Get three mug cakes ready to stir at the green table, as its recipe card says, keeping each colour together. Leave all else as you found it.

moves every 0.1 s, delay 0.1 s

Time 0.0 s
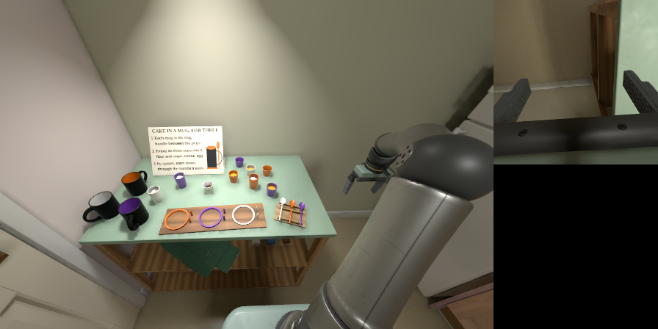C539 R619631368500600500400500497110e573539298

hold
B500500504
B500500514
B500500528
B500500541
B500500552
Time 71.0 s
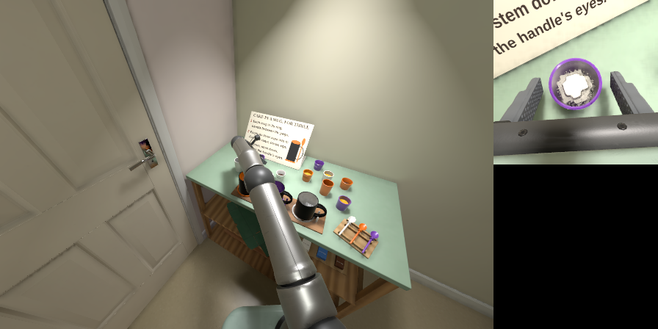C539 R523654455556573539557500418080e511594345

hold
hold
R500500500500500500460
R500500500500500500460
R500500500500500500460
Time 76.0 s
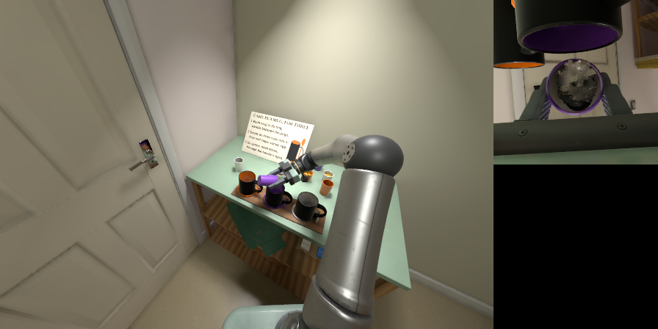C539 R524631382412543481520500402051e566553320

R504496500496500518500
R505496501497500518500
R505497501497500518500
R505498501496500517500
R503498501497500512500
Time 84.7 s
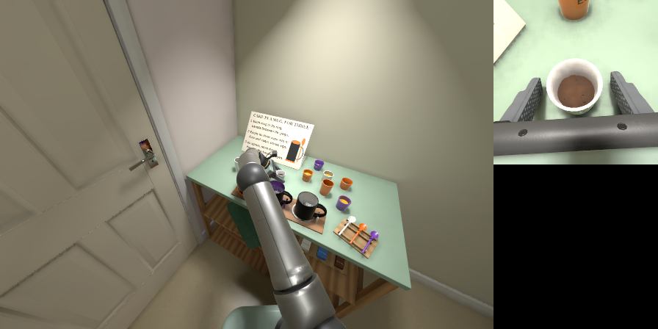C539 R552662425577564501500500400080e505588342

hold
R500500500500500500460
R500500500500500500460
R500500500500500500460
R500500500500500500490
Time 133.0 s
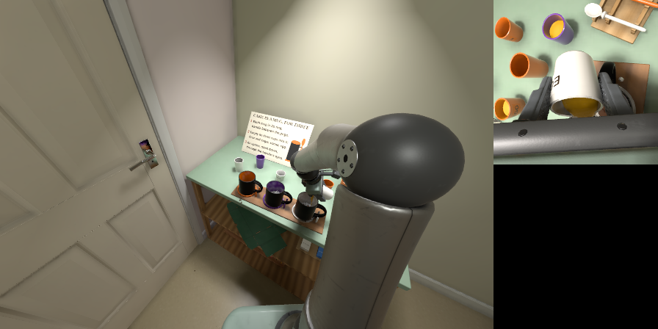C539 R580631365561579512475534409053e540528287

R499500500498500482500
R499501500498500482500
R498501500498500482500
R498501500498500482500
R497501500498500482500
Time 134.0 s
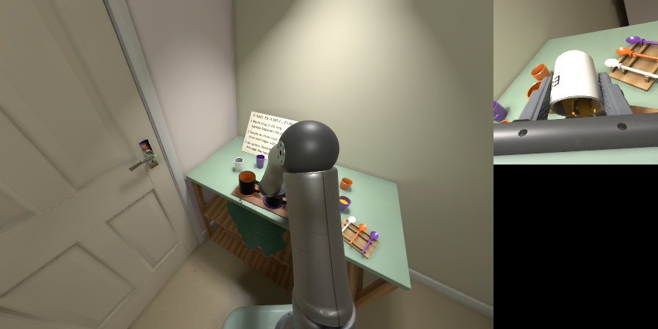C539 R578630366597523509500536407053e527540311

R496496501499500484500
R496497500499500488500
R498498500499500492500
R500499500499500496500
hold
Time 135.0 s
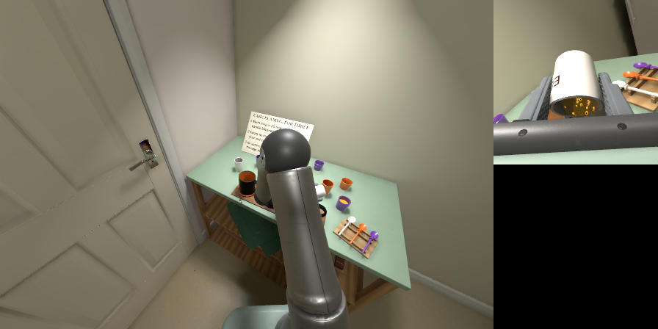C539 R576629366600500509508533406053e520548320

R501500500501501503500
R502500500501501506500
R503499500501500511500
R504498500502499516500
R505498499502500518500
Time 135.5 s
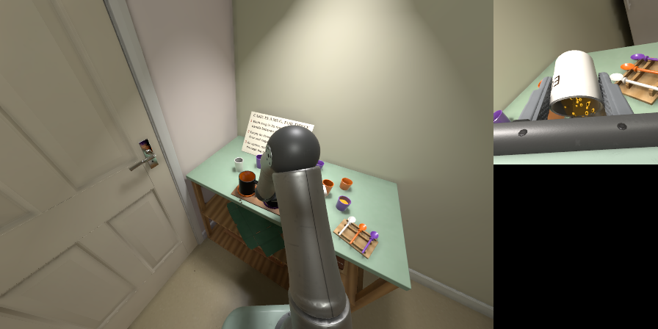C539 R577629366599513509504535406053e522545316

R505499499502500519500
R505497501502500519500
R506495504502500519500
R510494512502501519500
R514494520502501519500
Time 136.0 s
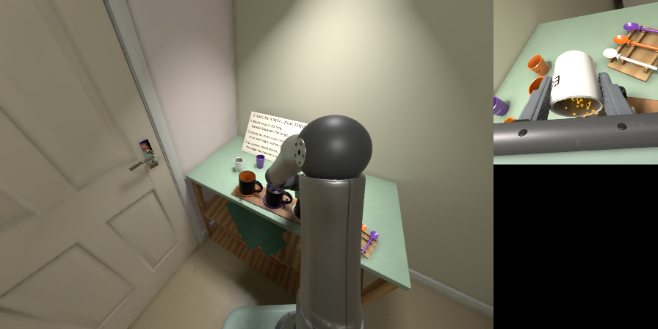C539 R580627367588547509490537408053e532534302

R517497526502501519500
R519500528502501518500
R520502529503502518500
R519504529503502519500
R519507529503501519500
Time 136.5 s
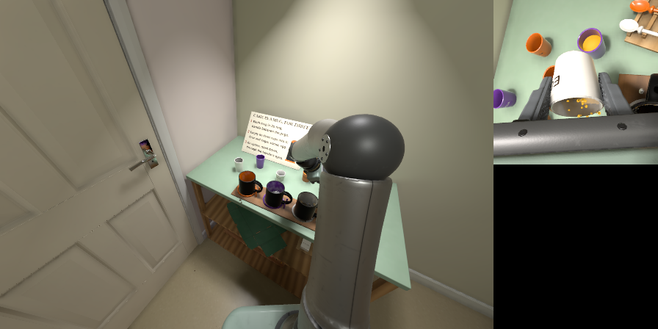C539 R590627382566574509474535410053e541533301

R518508529504501518500
R518509530504501518500
R518510529503501519500
R518511529503502519500
R518512529504502519500
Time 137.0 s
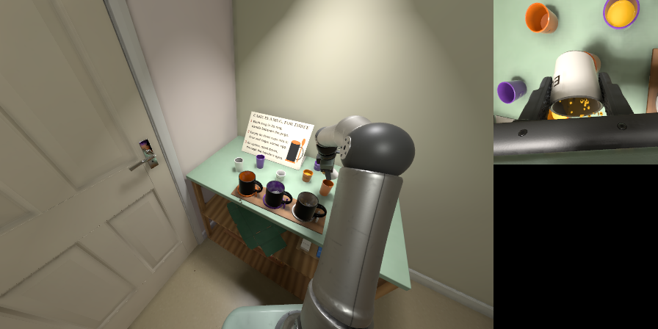C539 R600632398536592512460528413053e555540309

R516513528504501518500
R516514525504501518500
R513516524504502519500
R513518522504502519500
R510521520504502518500
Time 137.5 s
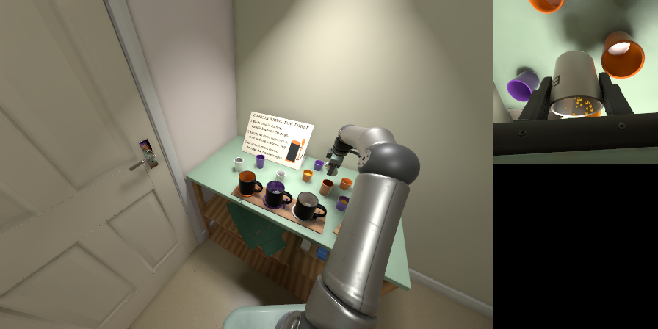C539 R608639413502598518449517416053e575556319

R508523518504502518500
R506525515504501518500
R505527512505501518500
R502528509505502517500
R500527506504502515500
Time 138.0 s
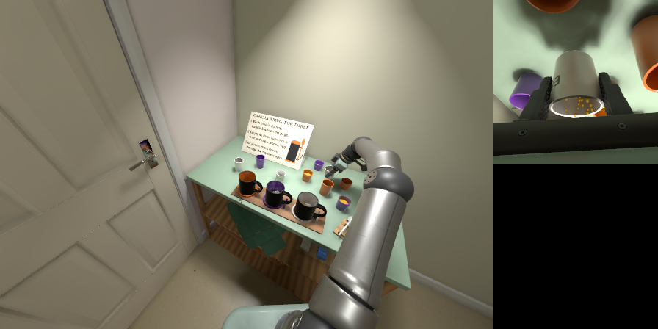C539 R612653421470592526443505418053e592578325

R499522503502501509500
R500516500501500504500
R499507500
R500502500
hold
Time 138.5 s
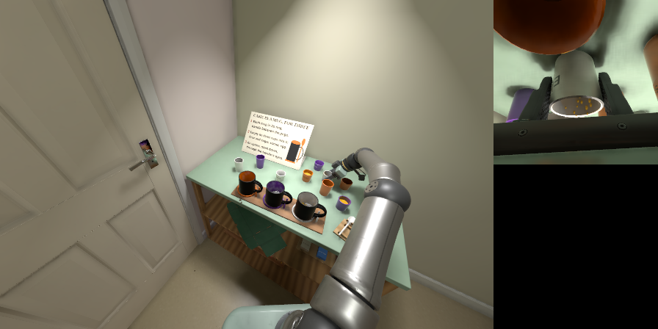C539 R612662423459586529441500419053e597590326

hold
R500500500500500500521
hold
hold
hold
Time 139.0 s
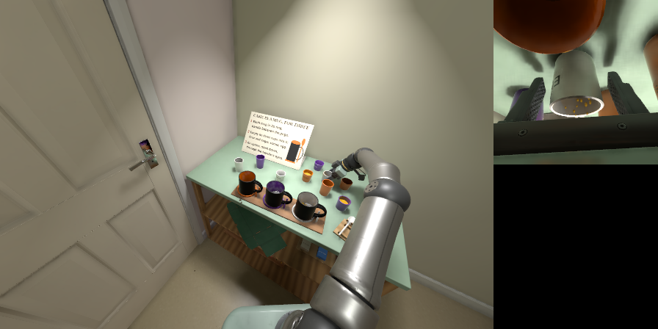C539 R612662423459586529441500419074e597590326

R501499500
R503492498
R505481496
R509465493
R508456492
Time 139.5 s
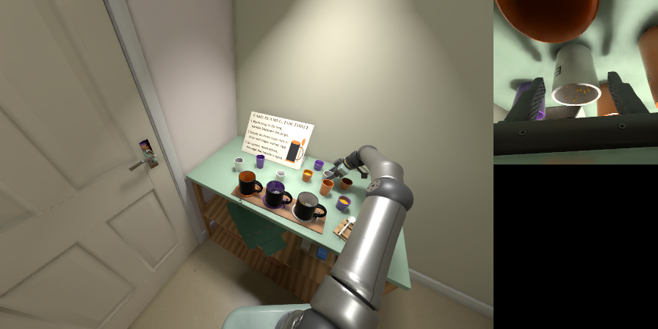C539 R614656421459586529441500419074e597588325

R487465496
R462481502500499500506
R449497505
R450507505
R461509504
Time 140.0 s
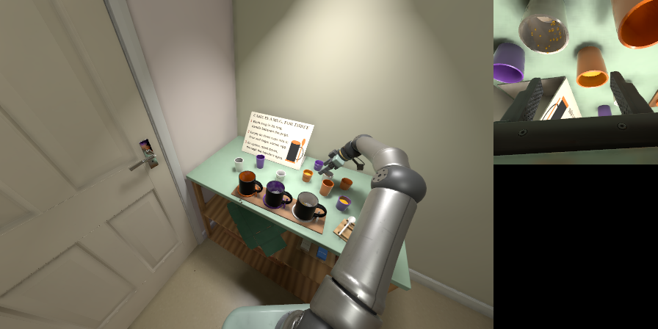C539 R599644421459587529442500419080e592574322

R474506503
R488503501
hold
R500500500
hold
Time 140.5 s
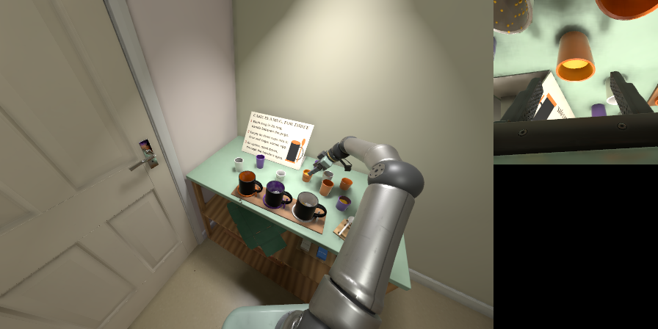C539 R589647422459587529442500419080e589569322

R500502501
R498508502
R495516503
R492527505499499500500
R490534507
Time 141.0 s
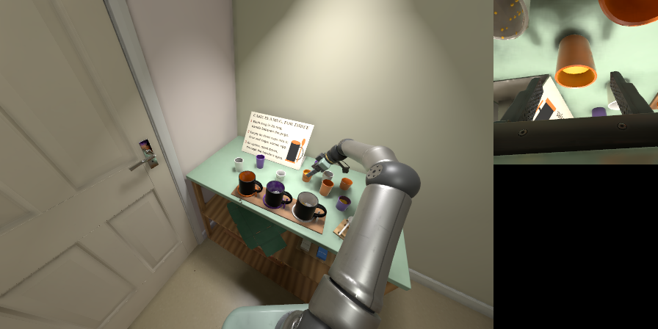C538 R587652423459587529442500418080e589571323

R492528506
R495515503
R498506501
hold
hold
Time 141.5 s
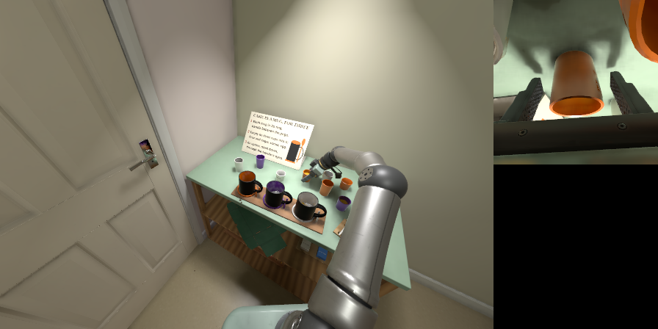C539 R584662425459587528443500418080e589577327

R500500500501500500460
R500500500500500500460
R501500500500500500460
R500500501500500500490
R500498500500500500490
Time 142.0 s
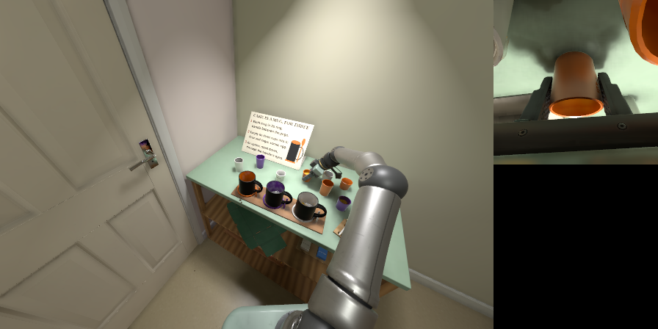C539 R585662425459587529443500418051e589577327

R499491500500500500490
R497483499
R487474496500498499500
R474469492500496498500
R462470489500495497500
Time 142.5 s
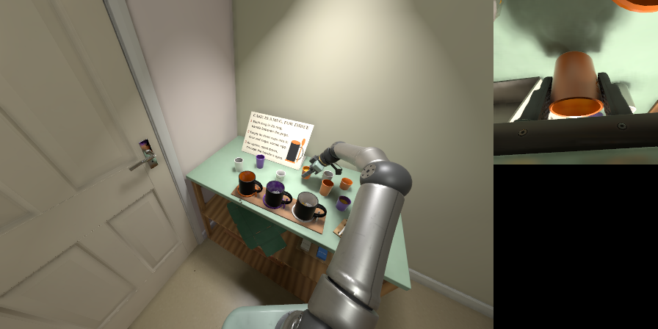C539 R580653424459587528444501417051e587573325

R456476487499495496500
R453481486499495495500
R452484485499495495500
R452487485499495494500
R452488486499495492500
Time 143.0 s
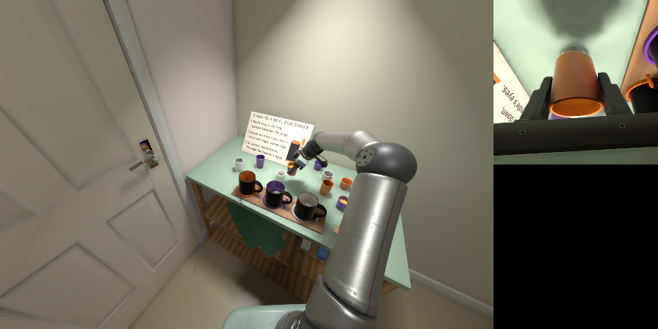C539 R556642416465591523452504412051e574556320

R453487486499495491500
R453487486499496490500
R453488486499496489500
R453488486499496488500
R456488486499496487500
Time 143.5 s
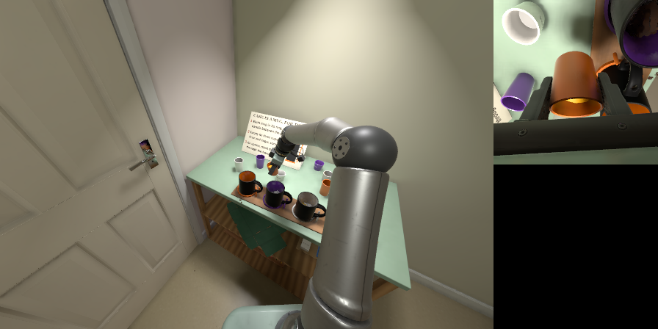C539 R530635409481596520461511408051e555544315

R459488487500496487500
R469491491500497491500
R481494494500498494500
R492498497
hold
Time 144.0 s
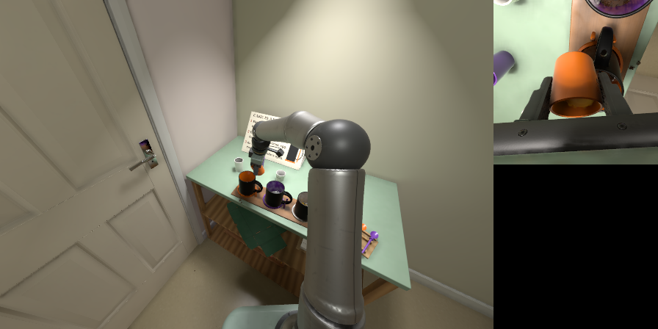C539 R513631403497598519469517406051e540540312

R500500500
hold
hold
hold
hold
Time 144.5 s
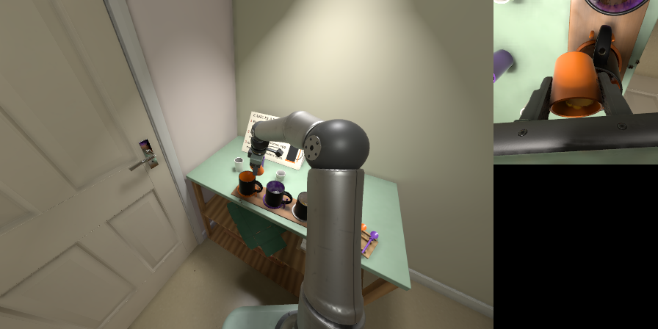C539 R512631403497598519469517406051e539540312

hold
hold
hold
R501499500500500497500
R501499500500500493500
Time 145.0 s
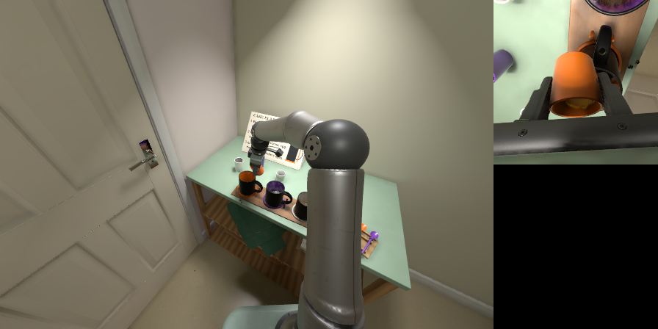C539 R513631403498598519469517406051e539540312

R501499500500500489500
R502498500500500486500
R502498500500500483500
R503499500501500482500
R502500500501500482500
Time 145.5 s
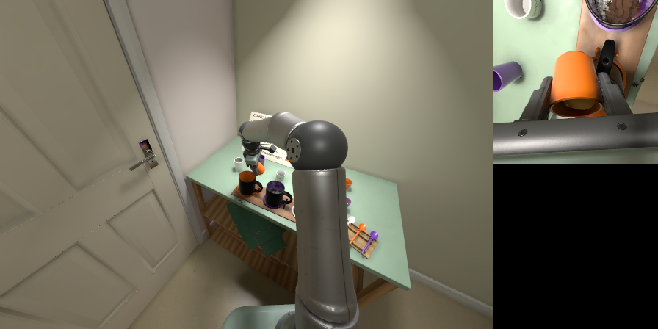C539 R514630403522596519475524406051e531541313

R502500500501500482500
R501500500500500481500
R500500500500500482500
R500501500501500482500
R500501500501500482500
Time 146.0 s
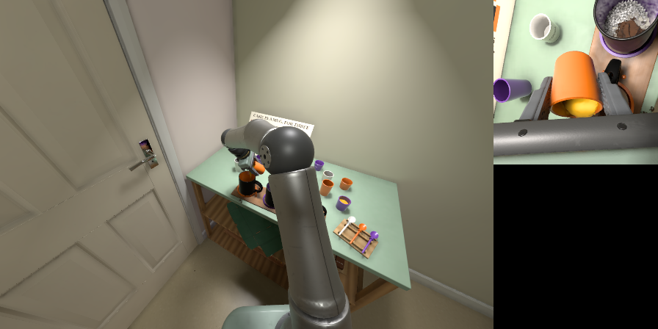C539 R514630403553582520485533407051e520545316

R499501500500500482500
R499501500500500482500
R499501500501500482500
R498501500501500482500
R497501500500500482500
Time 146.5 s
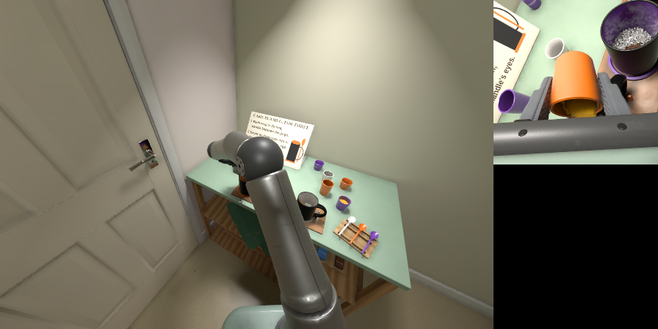C539 R514631403577560521497537407051e507553320

R497502500500500481500
R497501500501500481500
R497499500501500482500e483521507
R497497500500500482500
R496496500500500482500
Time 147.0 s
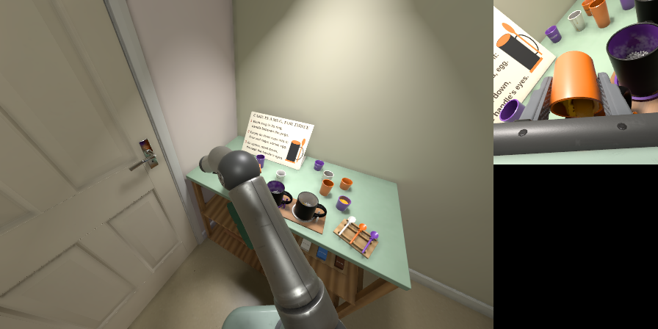C539 R512631403593529521510537408051e496564324

R495496499501500483500
R496496500501500484500
R497497500500500488500
R497498500500500492500
R499499500500500496500
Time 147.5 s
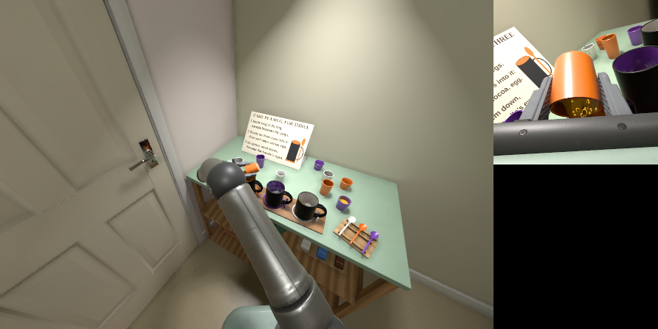C539 R510629403598502521519533408051e488574326

R500500500
hold
hold
hold
R501500500500500503500
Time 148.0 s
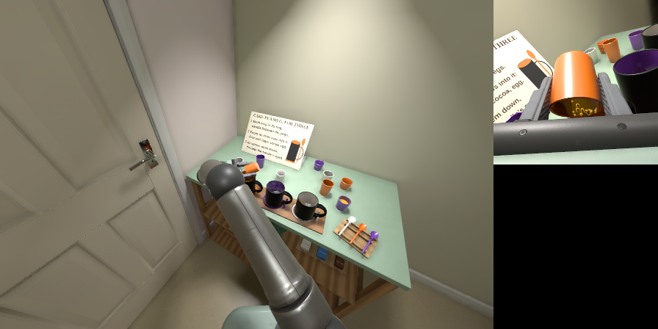C539 R510629403598500521520533408051e487575326

R502500500500500507500
R504501500500500512500
R505502500500500516500
R505502500499500518500
R504502500499500519500
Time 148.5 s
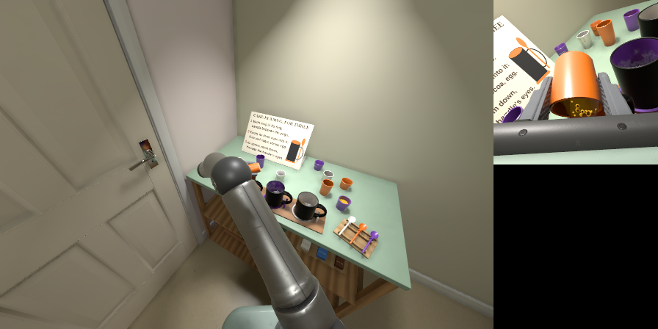C539 R512629403596520522513536408051e491569325

R506502501500500519500
R510501502500500519500
R517504504499501519500
R523508506499502519500
R528511508500503519500
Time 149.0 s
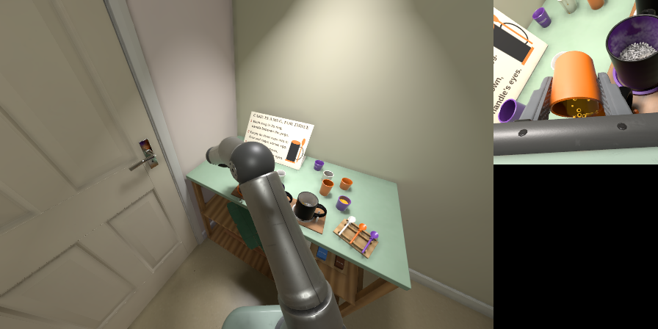C539 R518631405583553520499537407051e504557322

R531511508501503519500
R532512508501503519500
R531512508500503519500
R531512509500503519500
R532512509501503519500
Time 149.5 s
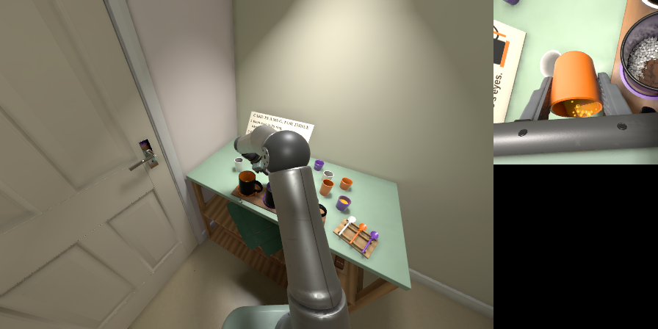C539 R535638409560579516480534408051e521551323

R531512509502503519500
R530511509502503519500
R531510509502503519500
R531510510502503519500
R530510510502503519500
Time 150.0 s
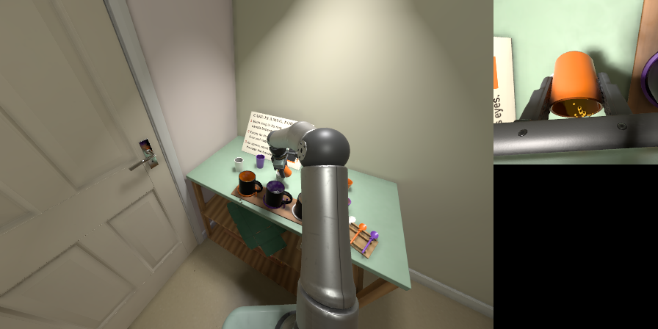C539 R552644414529594516464526411051e541550323

R530510509502503519500
R531510509503503518500
R530510510503503518500
R529510510503503519500
R530510509504503519500
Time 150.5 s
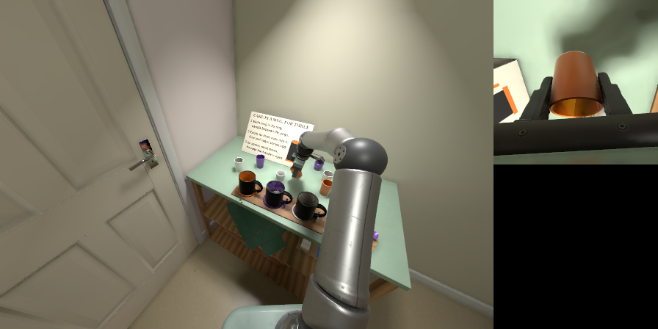C539 R569650420495598520451515414051e564556325

R529511509504503519500
R527512509504503518500
R523515508504503517500
R518516507504503515500
R510516504502502510500
